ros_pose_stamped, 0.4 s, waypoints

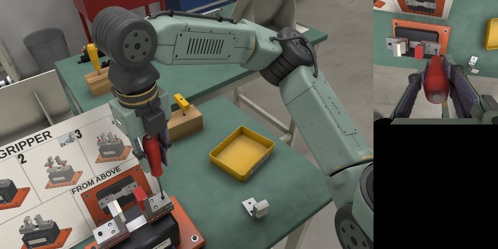R 582 196 288, 0 0 -100, -4 -100 0, 26. Base. Camera 247 363 697, 59 -45 -67, -66 -75 -8
pose: {position: {x: 0.5816, y: 0.1956, z: 0.2876}, orientation: {x: -1.000, y: 0.018, z: 0.001, w: 0.001}}
gripper: {position: 0.0263}
base: {forward: 0.0000, left: 0.0000, turn_left: 0.000}

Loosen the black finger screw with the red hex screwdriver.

pose: {position: {x: 0.5818, y: 0.1953, z: 0.2845}, orientation: {x: -0.913, y: -0.407, z: -0.001, w: 0.000}}
gripper: {position: 0.0169}
base: {forward: -0.0005, left: 0.0004, turn_left: 0.000}
